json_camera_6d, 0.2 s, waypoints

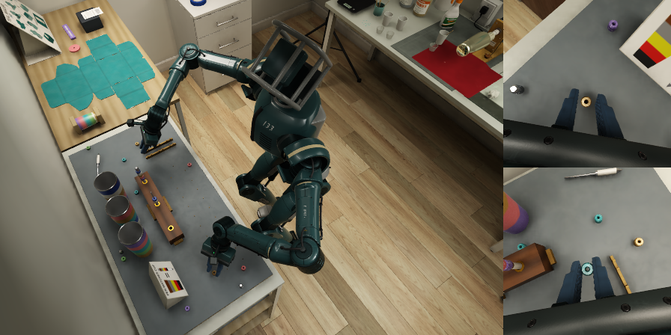R -469 -81 1454, -47 60 64, -34 -80 50, 17. L -137 374 1219, -22 84 50, -89 -38 25, 26. Base. Camera 1287, -1 -54 -84
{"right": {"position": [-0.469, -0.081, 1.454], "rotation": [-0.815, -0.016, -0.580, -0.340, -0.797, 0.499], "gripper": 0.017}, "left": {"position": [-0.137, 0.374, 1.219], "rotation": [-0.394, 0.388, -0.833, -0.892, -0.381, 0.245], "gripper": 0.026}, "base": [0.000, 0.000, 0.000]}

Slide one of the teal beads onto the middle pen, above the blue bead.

{"right": {"position": [-0.448, -0.054, 1.420], "rotation": [-0.778, 0.060, -0.625, -0.444, -0.756, 0.481], "gripper": 0.000}, "left": {"position": [-0.136, 0.373, 1.219], "rotation": [-0.395, 0.388, -0.833, -0.892, -0.381, 0.245], "gripper": 0.026}, "base": [0.000, 0.000, 0.000]}
